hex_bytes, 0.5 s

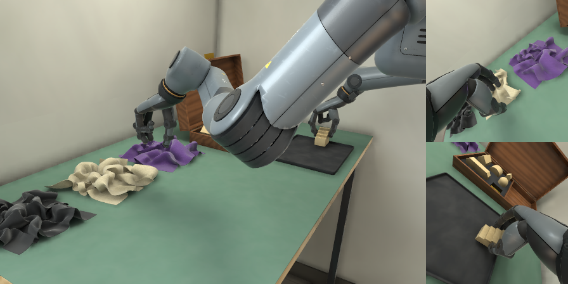R 400 393 1213, 5 100 -3, -85 6 52, 31, tips 17 23 123, 26 70 125, 6 70 125, -13 40 61. L -130 315 870, 0 100 2, 86 1 -51, 40, tips 17 -18 124, 26 -75 124, 6 -75 125, -13 -40 66. Base. Camera 1224, 1 34 94, 100 -4 0

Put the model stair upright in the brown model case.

83F891538800800800D358008008008008008008008008007FE8177D3800800800800800800933800800800800800800800800800800800800800800800
